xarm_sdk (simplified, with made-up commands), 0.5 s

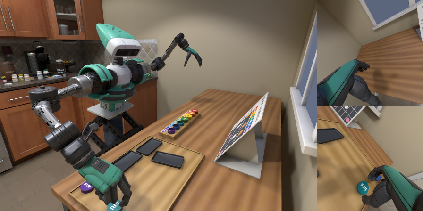R 499 -619 54, 0 0 -100, 98 22 1, 50, tips 15 14 125, 23 80 125, 6 79 125, -10 40 66, -21 39 59. L 430 421 309, 1 0 -100, -91 -42 -1, 96, tips 15 12 123, 21 -106 124, 4 -106 125, -13 -107 122, -28 -104 102. Base. Camera 776 -893 464, -41 85 -34, 90 43 0
right.set_servo_cartesian([499.1, -618.7, 53.9, 179.7, -0.1, 102.6])
right.set_gripper_position(445)
right.move_thumb(14.9, 14.3, 124.8)
right.move_index(23.3, 79.8, 125.3)
right.move_middle(6.3, 79.4, 125.3)
right.move_ring(-9.9, 40.1, 66.0)
right.move_little(-21.4, 39.4, 59.4)
left.set_servo_cartesian([430.5, 420.8, 308.9, -179.5, -0.1, -65.0])
left.set_gripper_position(850)
left.move_thumb(15.1, 12.0, 123.1)
left.move_index(21.1, -105.7, 124.2)
left.move_middle(4.0, -106.2, 125.3)
left.move_ring(-12.5, -106.9, 121.6)
left.move_little(-28.1, -104.4, 102.2)
base.move(0.0, 0.0, 0.0)

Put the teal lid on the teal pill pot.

right.set_servo_cartesian([501.0, -614.4, 22.8, 179.7, -0.1, 102.6])
right.set_gripper_position(326)
right.move_thumb(14.9, 24.3, 124.8)
right.move_index(23.3, 71.8, 125.3)
right.move_middle(6.3, 71.4, 125.3)
right.move_ring(-10.0, 40.3, 65.8)
right.move_little(-21.1, 39.4, 59.5)
